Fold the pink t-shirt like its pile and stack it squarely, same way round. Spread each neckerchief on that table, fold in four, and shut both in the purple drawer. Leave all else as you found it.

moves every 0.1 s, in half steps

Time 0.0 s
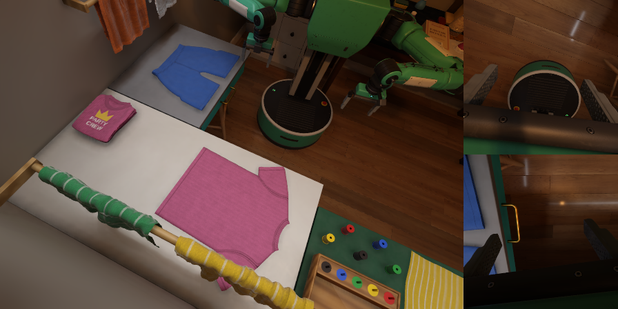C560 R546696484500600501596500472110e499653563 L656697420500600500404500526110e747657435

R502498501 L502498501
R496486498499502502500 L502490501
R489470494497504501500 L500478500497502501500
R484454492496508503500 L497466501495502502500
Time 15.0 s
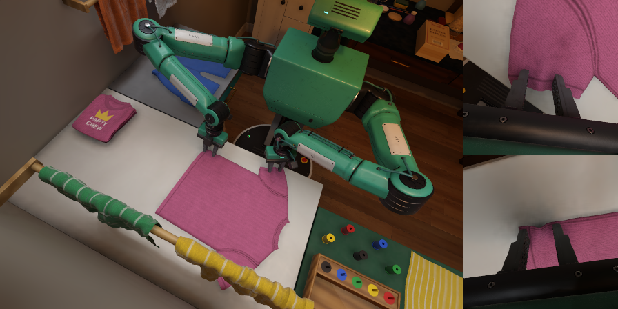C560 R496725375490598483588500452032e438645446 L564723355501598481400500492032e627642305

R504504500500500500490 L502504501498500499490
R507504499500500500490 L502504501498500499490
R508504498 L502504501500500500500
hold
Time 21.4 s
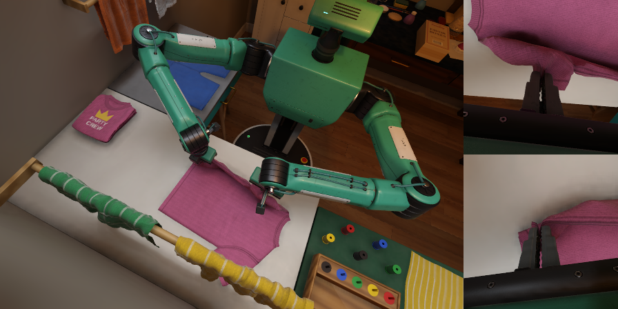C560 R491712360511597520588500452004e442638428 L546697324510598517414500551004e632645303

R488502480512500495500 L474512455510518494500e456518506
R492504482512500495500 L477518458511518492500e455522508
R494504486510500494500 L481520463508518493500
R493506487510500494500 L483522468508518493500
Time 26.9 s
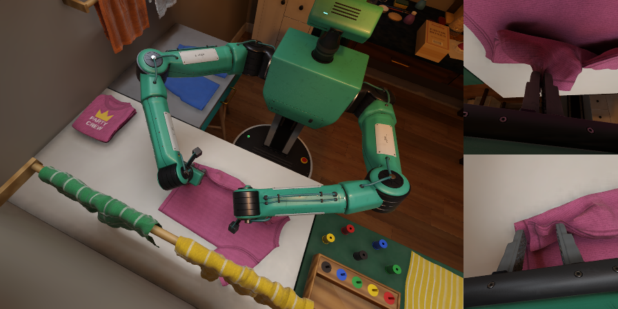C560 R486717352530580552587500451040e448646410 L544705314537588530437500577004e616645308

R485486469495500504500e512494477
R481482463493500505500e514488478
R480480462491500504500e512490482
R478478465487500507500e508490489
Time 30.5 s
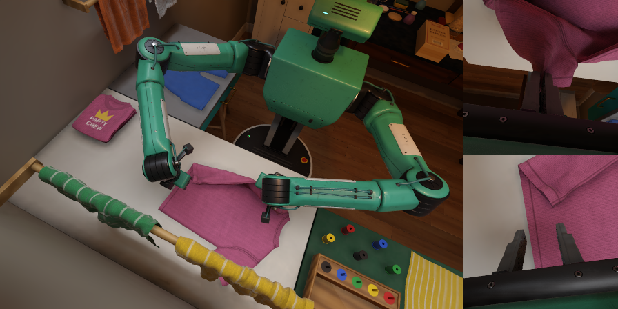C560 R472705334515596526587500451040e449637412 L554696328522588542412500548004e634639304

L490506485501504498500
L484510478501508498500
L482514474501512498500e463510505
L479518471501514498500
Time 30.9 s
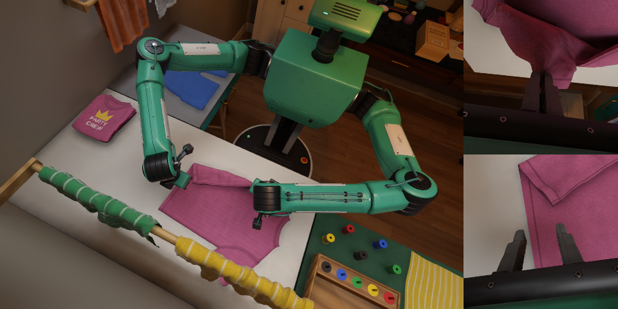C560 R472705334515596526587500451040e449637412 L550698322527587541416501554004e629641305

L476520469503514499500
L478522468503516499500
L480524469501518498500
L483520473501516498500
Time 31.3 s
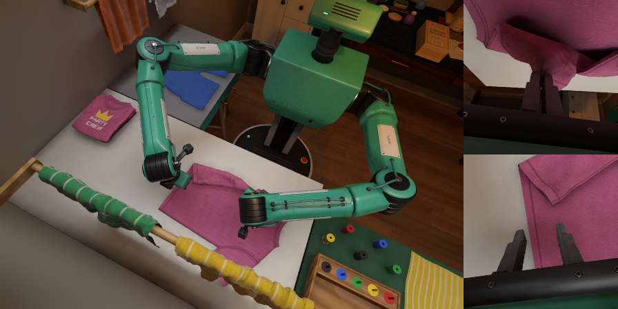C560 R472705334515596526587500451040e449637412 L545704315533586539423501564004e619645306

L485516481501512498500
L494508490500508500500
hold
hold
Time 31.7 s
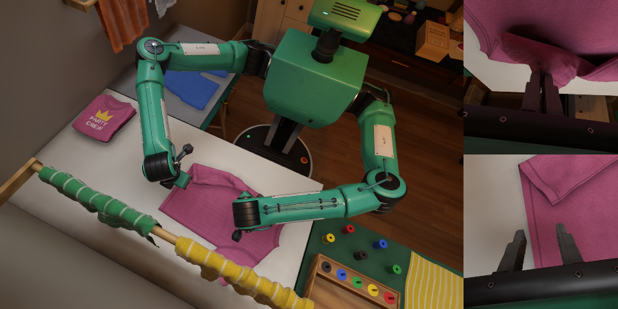C560 R472705334515596526587500451040e449637412 L543705313536585538426501567004e615647307

L502498501
L502500501500500500532
L502500501
hold
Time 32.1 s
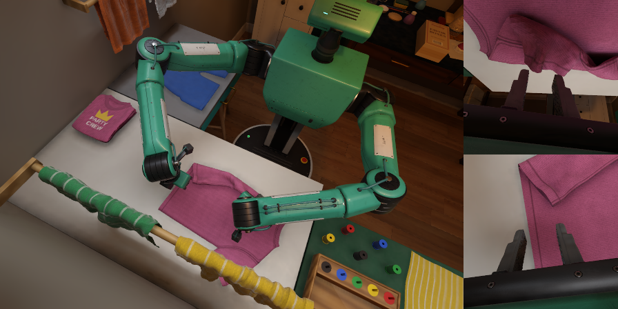C560 R472705334515596526587500451040e449637412 L543706313536585538426501567036e615648307

L501498498501500503500
L499498497
L491498486496502503500
L483498473492504507500e482494508
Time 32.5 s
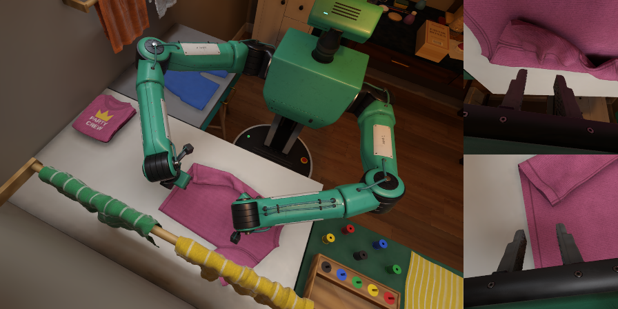C560 R472705334515596526587500451040e449637412 L541706311534587537427500568036e614648308

L478498461490506510500e479492509
L474498455486506513500
L473496456485508515500
L476494460484510517500
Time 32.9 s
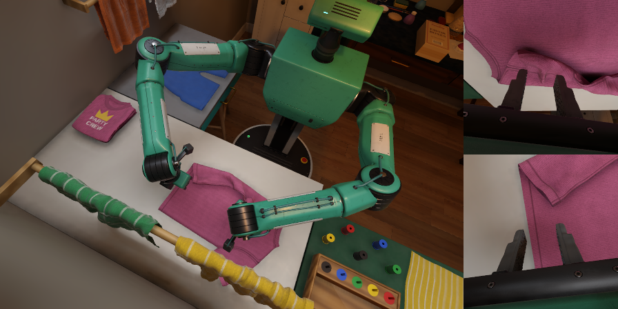C560 R472705334515596526587500451040e449637412 L535705301527593526431500572036e611646309

L479490464483510518500
L480484465482512520500
L482482466482514522500
L483480468481514524500e520480497
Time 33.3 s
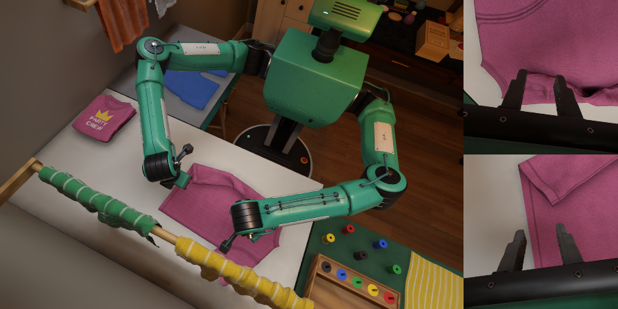C560 R472705334515596526587500451040e449637412 L531702293514598512438500578036e613643309

L484478471481514526500
L484476471482514525500
L490484481488510518500
L498490492
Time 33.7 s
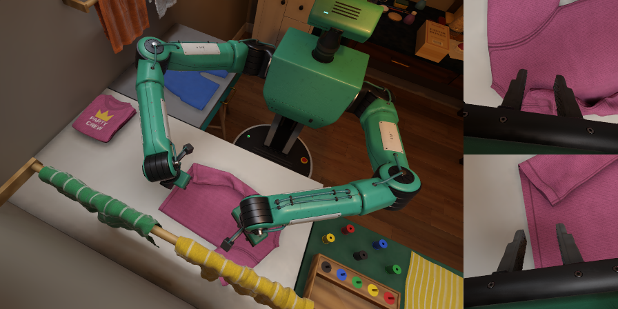C560 R472705334515596526587500451040e449637412 L528699288500600500445500583036e618640308

L502496501
L501498503500500500500
hold
hold
hold
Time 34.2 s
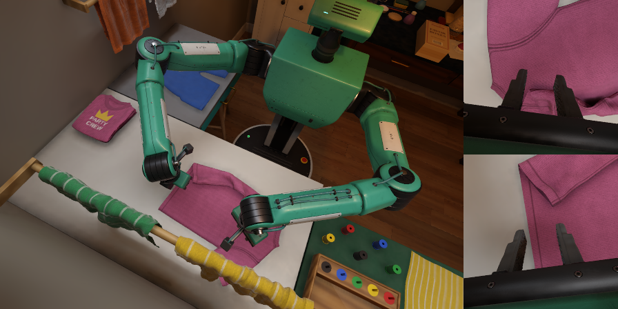C560 R472705334515596526587500451040e449637412 L527698288500600500445500583036e618640308

L506500501
hold
L504498502
hold
hold
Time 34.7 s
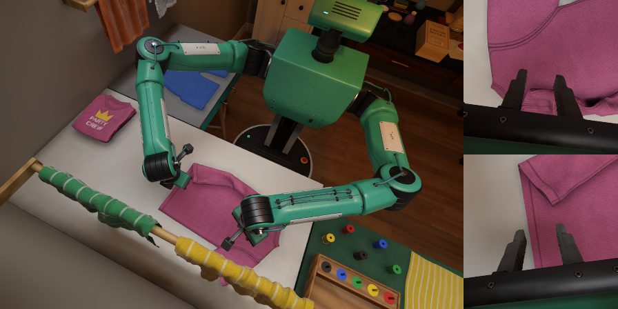C560 R472705334515596526587500451040e449637412 L528699288500600500445500583036e619640308

R509500505496502503469 L519498510500494500473
R516502508491502504500 L536500522500488500500
R523502512487502507500 L549502531500482500500e546490490
R526504514487502507500 L556504535500480500500e550488491
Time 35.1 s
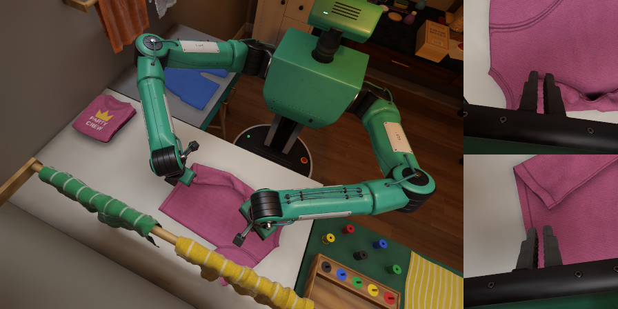C560 R476706336511598519586500450008e448636415 L535699293500600500437500577009e626638306

R526510516486502509500 L560508536500478500500e555492491
R524514515486500509500 L561512539500478500500e555496491
R525516513487500507500 L560518541501478498500e554500492
R523518512487502507500 L556520539501480498500e548500494
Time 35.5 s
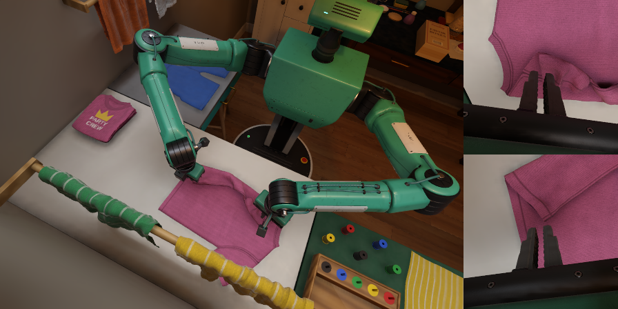C560 R481709339506599509586500449008e446636420 L548703301500600500425500566009e639636304

R519520510489502508500 L549522535500482500500e541506495
R516520508492500507500 L544524532500484500500e536506496
R512522507494500503500 L539532530502486501500e527510496
R510524507495500502500 L533536527503488499500
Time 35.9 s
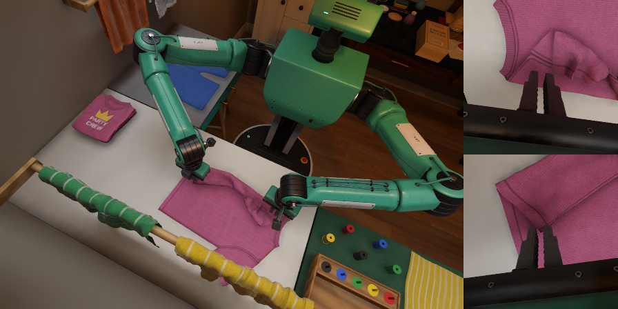C560 R484714341502600503586500449008e445637422 L557709308500600500418500557009e647637304

R508524506495500502500 L526540523501490498500
R507524504496500503500 L522540518500492500500
R505520503 L517536516500494500500
R504516502499500502500 L513528509500496500500
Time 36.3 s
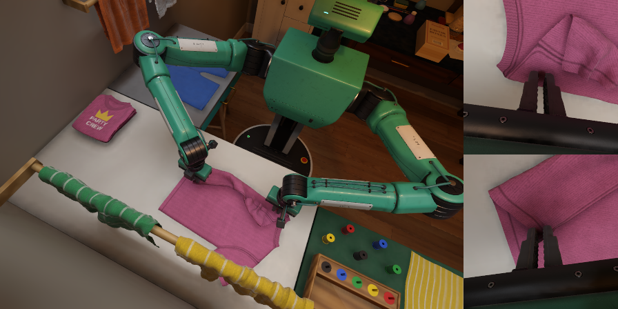C560 R484719341500600501586500449008e444639422 L561718312500600500414500552009e650640303

L506516506
R502500501 L503504504
hold
R502498501
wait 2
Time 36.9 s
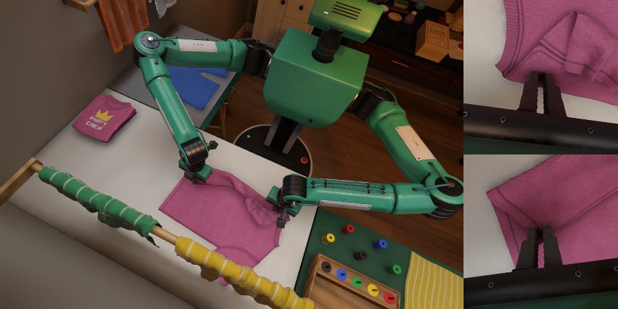C560 R485720341500600500586500449008e444639421 L561719312500600500414500551009e650642302

hold
L500498500
hold
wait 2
R502504501 L502504501
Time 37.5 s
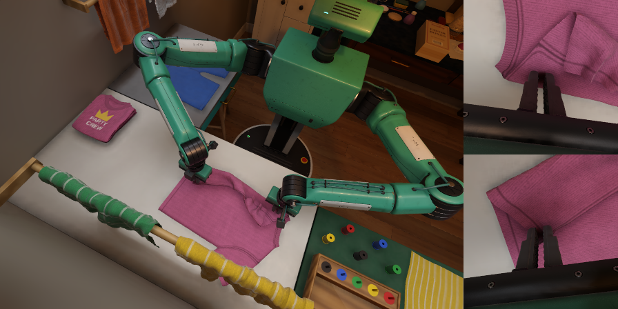C560 R485720341500600500586500449008e444639421 L561719312500600500414500551009e650642302

R502512501 L503512504
R502514501 L503516504500498500500
R502512501498500499500e503500495 L502514501
R502508501e502500496 L502506501e496500500
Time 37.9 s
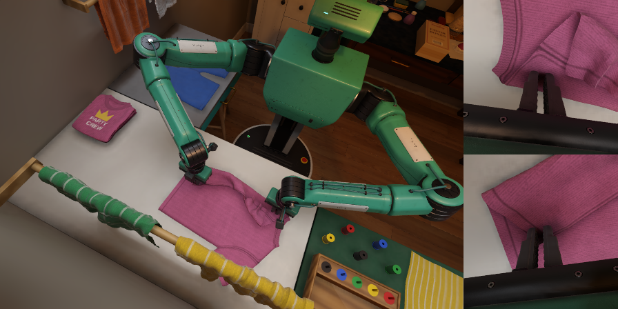C560 R485724341500600500586499449008e444640421 L561723312500600500414500551009e650643302

hold
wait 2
L502500501
hold
R501500503 L502502501
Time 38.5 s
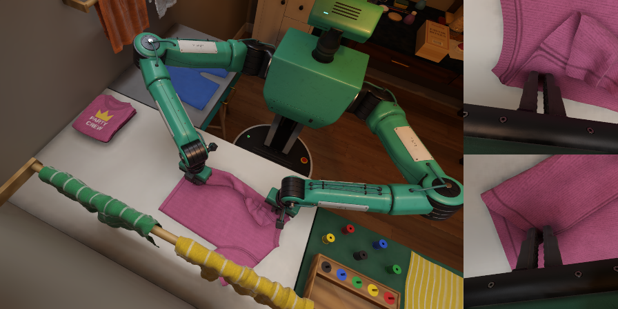C560 R485724341501600500586499449008e444640421 L561723312500600500414500551009e650643302

hold
hold
R502500501 L502500501
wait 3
R501498503
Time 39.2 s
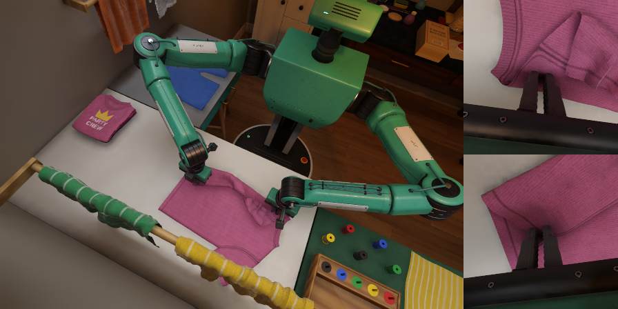C560 R485724341501600500586499449008e444640421 L561723312500600500414500551009e649643302

R496500507 L502502501
R494500511
R493500512 L502500501
R495500513
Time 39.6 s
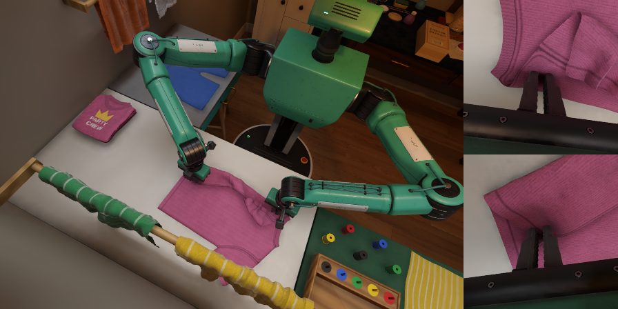C560 R483724343501600499586499449008e443641423 L561723312500600500414500551009e650643302

R495500513
R492500514
R492500514
R493500512
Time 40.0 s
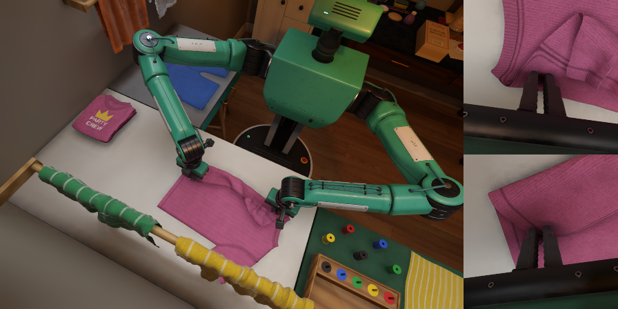C560 R482725346501600499586499449008e442641426 L561723312500600500414500551009e650643302

R493500512
R494500511
hold
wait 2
R501500503 L503500504
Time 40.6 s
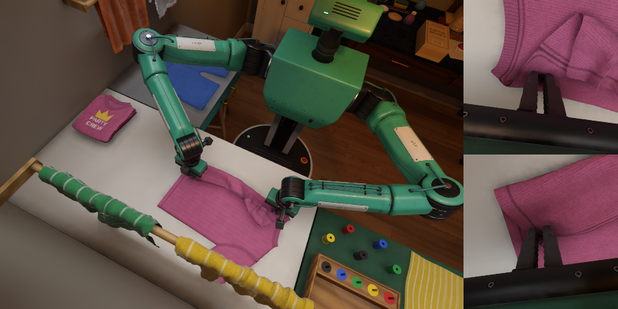C560 R480725348501600499586499449008e442642428 L561723312500600500414500551009e650643302

R502500508 L505500507
R504500514 L509500514
R503500515 L511500517
R503500515 L510500515
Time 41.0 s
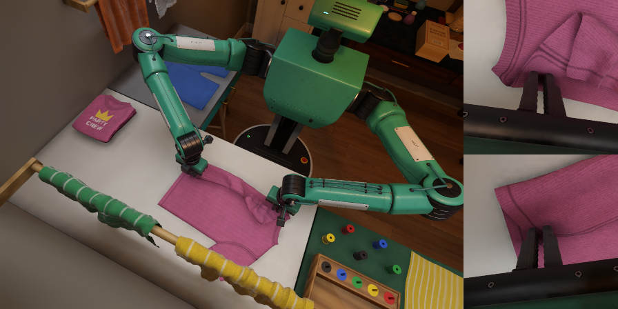C560 R481725350500600499586499449008e441642430 L562723314500600500414500551009e650643302

R503500515 L510500515
R503500515 L512500516
R503502515 L512500516
R503500515 L510502515
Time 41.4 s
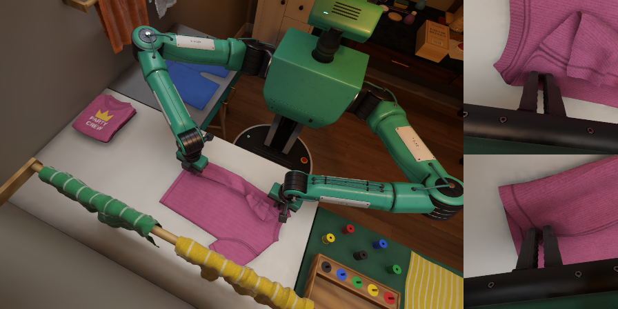C560 R481725352501600499586499449008e441642432 L564723317500600500414500551009e652643302

R503500515 L509502516
R502502513 L509500514
R502500508 L507500508
hold
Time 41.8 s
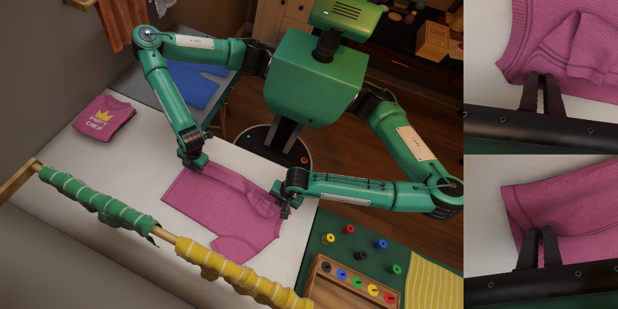C560 R481725355501600499586499449008e440642434 L565723320500600500414500551009e653642302

hold
hold
R503502506 L505500507
R506502514 L509500516
R508500520 L513500523
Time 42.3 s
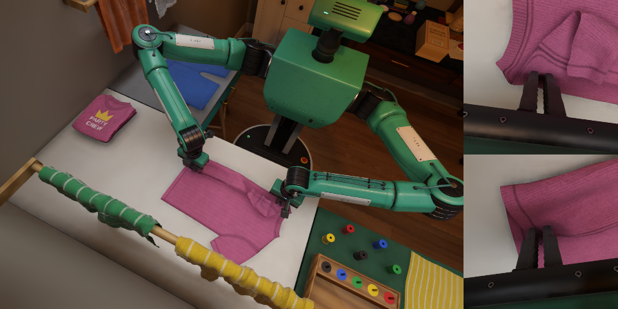C560 R482725356501600499586499449008e440643435 L566723321500600500414500551009e653642302

R508500523 L514500525
R509500521 L514500525
R509502521 L514500525
R509502521 L513500523
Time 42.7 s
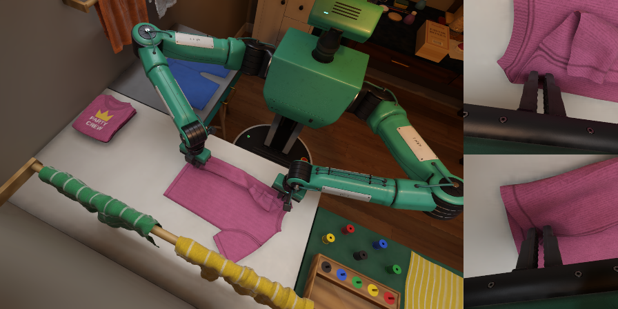C560 R483725360501600499586499449008e439643438 L569723326500600500414500551009e654642302

R509500521 L513502523
R509500521 L515500524
R509500521 L514500525
R509500521 L514502525
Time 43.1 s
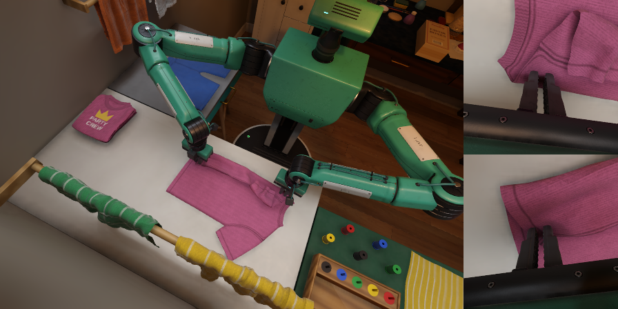C560 R485725364501600499586499449008e439644441 L571723331500600500414500551009e655642302

R508500523 L514500525
R508500523 L515500524
R509500521 L513502523
R508500515 L509500516
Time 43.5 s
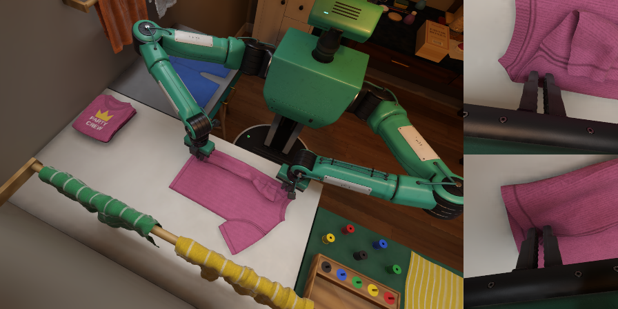C560 R487725369501600499586499449008e438645444 L573723336500600500414500551009e655642302

L506500510
hold
hold
L498486504500500500522
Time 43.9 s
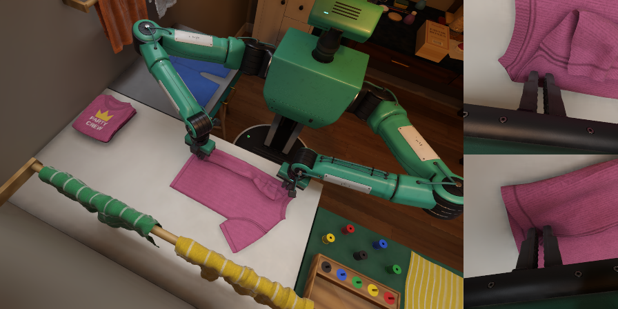C560 R487725369501600499586499449008e438645445 L574723337500600500414500551009e655642302

L495472509
L489470512
L485474515500502500500
L481484519503502499500
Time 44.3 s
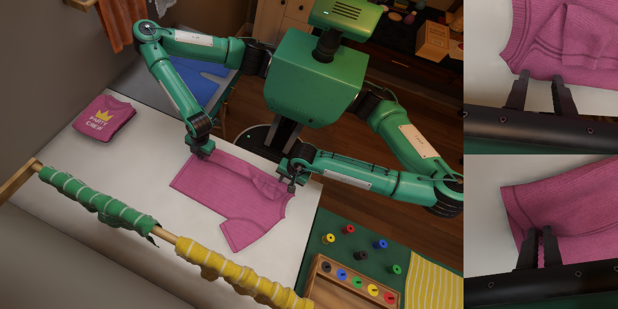C560 R487725369501600500586499449008e438645445 L572718340500600500414500551031e653639303

L473492524503502499500
L466500530504506497500
L462504532506508497500
L467508523506508497500
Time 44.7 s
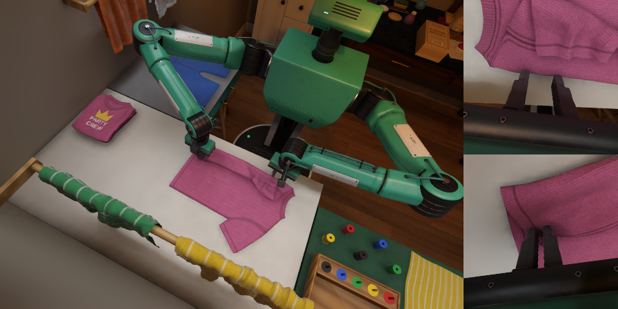C560 R487725369501600500586499449008e438645445 L564718346502600503416500554031e643640303

L473512513506508497500e461510502
L479516500506506497500
L481516492506506497500
L483510484506506497500
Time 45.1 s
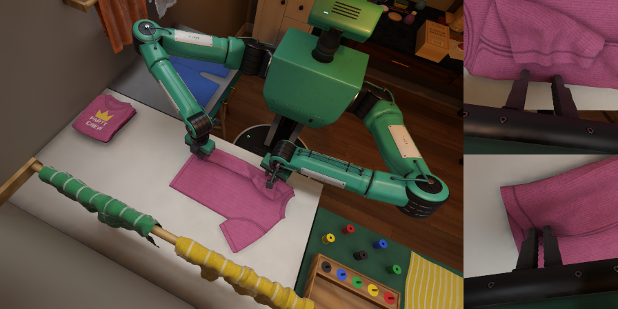C560 R487725369501600500586499449008e438645445 L559721346506600508419500559031e636642303

L484502478505506496500
L485500474504506497500
L483500468504506497500
L482500466504504497500
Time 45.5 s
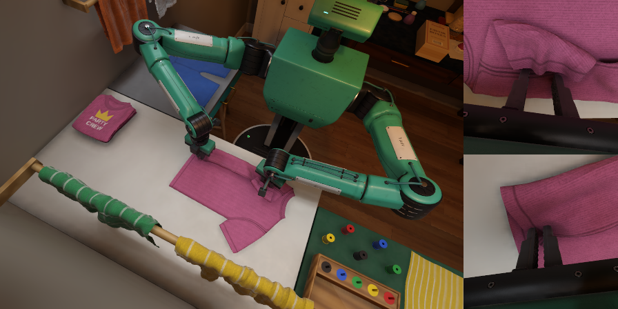C560 R487725369501600500586499449008e438645445 L555722340509599511422500562031e634645303

L482498466503504499500
L481498467500504500500
L481498467499504502500e487500502
L481500467
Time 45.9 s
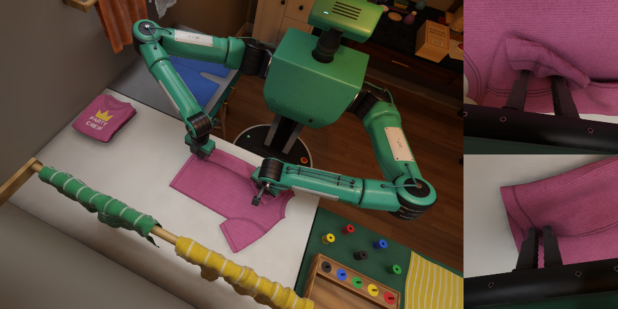C560 R487725369501600500586499449008e438645445 L550722333510599512424500565031e632646303

L481498467500502500500
L480498469500504500500
L480498469
L480500469
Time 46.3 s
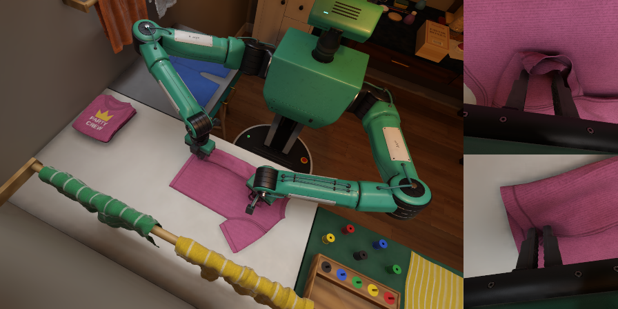C560 R487725369501600500586499449008e438645445 L546721326510599512425499566031e630648303

L481498472498502499500
L483498473
L484498475499502502500
L491500486
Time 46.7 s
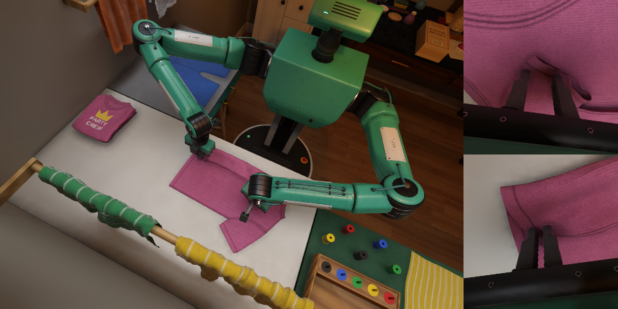C560 R487725369501600500586499449008e438645445 L542721319510599512426500567031e626649304

hold
L502498501
hold
R502498501 L501496498
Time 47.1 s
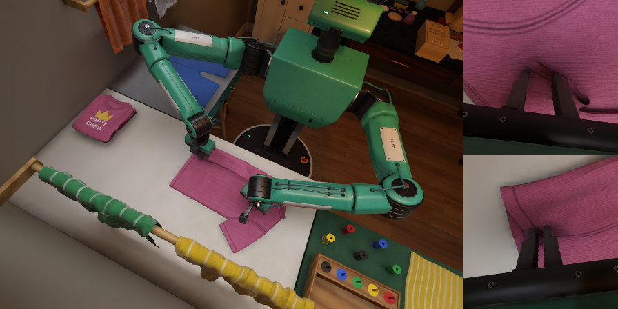C560 R487725369501600500586499449008e438645445 L541721318510599511426500567031e626649304

R502486501499508502500 L495486493499506502500
R500474500501516503500 L489476487496514503500e488486505
R499468497502520501500 L486474484496518503500e487482507
R500468496500520500500 L488476484496516503500e488490505
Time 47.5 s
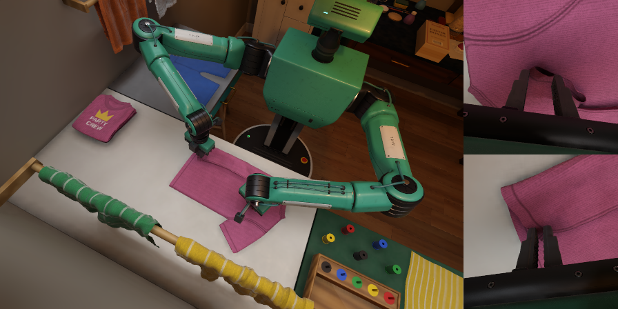C560 R487720369500600500580500440008e438643445 L539718316510599509432500573031e624646305

R501478498500514500500 L494484490
L499494497499504502500
hold
hold
